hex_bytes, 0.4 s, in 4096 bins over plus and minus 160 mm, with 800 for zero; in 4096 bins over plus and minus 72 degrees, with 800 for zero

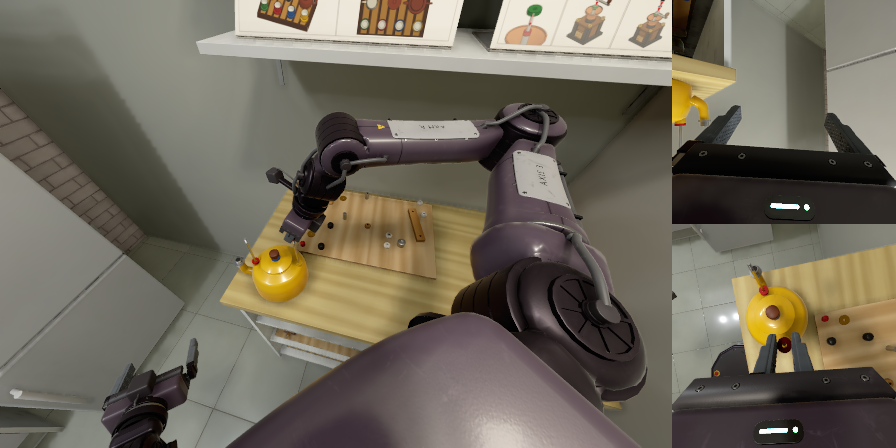R -109 429 352, -41 90 15, 34 0 94, 18. L -380 564 110, -43 47 77, -89 -9 -44, 110. Base. Head -35 48. Camera 649, 0 74 67, 100 0 0

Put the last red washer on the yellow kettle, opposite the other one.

7D9803862800800800DC78007FF7FA800800800000800800800800800
